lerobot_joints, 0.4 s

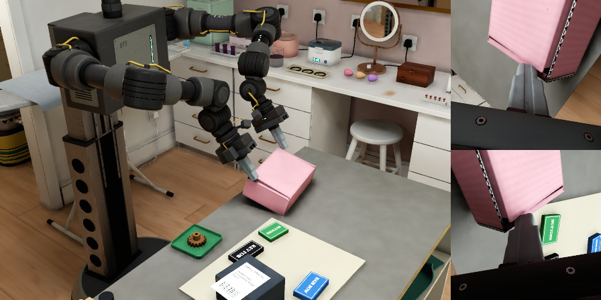R joints 96 19 -111 103 -63 -33 -99, 617 -124 113, 57 5 -82, 82 -1 57, 0. L joints 95 16 -108 100 -63 -32 -101, 621 92 113, 57 -7 -82, -82 1 -57, 0. Torso joints 775. Base. Camera 1177 -1274 881, -44 77 -47, 88 48 -2
{"right_j1.pos": 95.9, "right_j2.pos": 19.1, "right_j3.pos": -110.6, "right_j4.pos": 103.0, "right_j5.pos": -62.7, "right_j6.pos": -32.8, "right_j7.pos": -99.5, "right_grip.pos": 0, "left_j1.pos": 94.5, "left_j2.pos": 15.8, "left_j3.pos": -108.2, "left_j4.pos": 99.8, "left_j5.pos": -63.4, "left_j6.pos": -32.3, "left_j7.pos": -101.0, "left_grip.pos": 0, "t1.pos": 775.1, "forward.pos": 0.0, "left.pos": 0.0, "turn_left.pos": 0.0}

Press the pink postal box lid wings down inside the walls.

{"right_j1.pos": 95.1, "right_j2.pos": 19.1, "right_j3.pos": -111.3, "right_j4.pos": 105.5, "right_j5.pos": -62.4, "right_j6.pos": -37.5, "right_j7.pos": -97.3, "right_grip.pos": 0, "left_j1.pos": 93.6, "left_j2.pos": 15.9, "left_j3.pos": -109.1, "left_j4.pos": 102.3, "left_j5.pos": -62.5, "left_j6.pos": -37.0, "left_j7.pos": -99.8, "left_grip.pos": 0, "t1.pos": 775.1, "forward.pos": 0.1, "left.pos": 0.0, "turn_left.pos": 0.0}
